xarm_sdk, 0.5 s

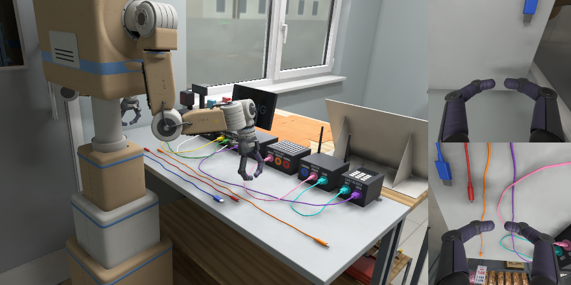R 243 -492 866, 1 -26 -96, 100 3 1, 15, tips 0 -16 130, 0 15 131. L 257 273 869, 2 26 -97, -100 3 -1, 13, tips 0 15 130, 0 -15 130. Base. Camera -576 -1056 1373, 69 63 -36, 68 -73 2
right.set_servo_cartesian([242.9, -491.5, 866.3, 179.7, 15.3, 91.5])
right.set_gripper_position(101)
right.move_thumb(0.0, -16.4, 130.0)
right.move_index(0.0, 15.3, 130.9)
left.set_servo_cartesian([257.3, 272.6, 869.3, -179.5, 15.1, -91.7])
left.set_gripper_position(90)
left.move_thumb(0.0, 15.3, 129.6)
left.move_index(0.0, -14.7, 130.3)
base.move(0.0, 0.0, 0.0)

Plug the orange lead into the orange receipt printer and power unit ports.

right.set_servo_cartesian([242.4, -488.3, 868.0, 179.6, 15.4, 91.5])
right.set_gripper_position(99)
right.move_thumb(0.0, -16.0, 129.5)
right.move_index(0.0, 14.9, 130.4)
left.set_servo_cartesian([257.0, 275.7, 868.4, -179.4, 15.0, -91.7])
left.set_gripper_position(91)
left.move_thumb(0.0, 15.4, 129.7)
left.move_index(0.0, -14.8, 130.3)
base.move(0.0, -28.8, -0.8)
